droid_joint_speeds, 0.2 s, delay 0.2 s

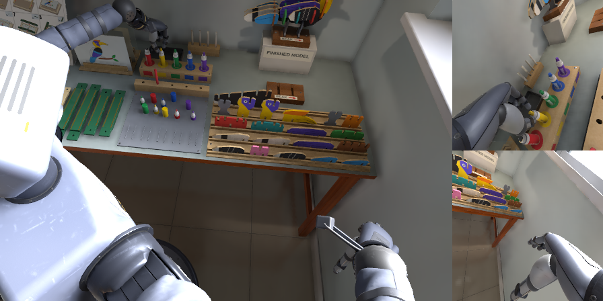R joints 2 127 -25 123 87 -20 39, 436 -427 994, 0 0 -100, 100 0 0, 96, tips 15 -12 123, 21 106 124, 4 106 125, -13 107 122, -28 104 102. L joints 53 62 -46 73 65 -56 10, 635 498 905, 3 -1 -100, -100 -8 -3, 8, tips 15 -30 124, 15 -63 126, 7 -43 71, -10 -40 64, -21 -39 58. Torso joints 672. Base. Camera 79 -320 1649, 44 34 -83, 69 -72 6

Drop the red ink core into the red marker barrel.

[0.01, 0.00, -0.01, 0.00, 0.00, 0.00, 0.00, 0.00, 0.000, 0.000, 0.000, 0.000, 0.000, 0.000, 0.000, 0.000, 0.000, 0.000, 0.000, 0.000, 0.000, 0.000, 0.000, -0.01, 0.26, 0.05, 0.62, -0.06, -0.30, 0.40, 0.92, 0.000, 0.000, 0.000, 0.001, 0.001, -0.005, 0.000, -0.005, 0.004, 0.000, 0.000, 0.000, 0.000, 0.000, 0.000, 0.000, 0.000, 0.000, 0.00]
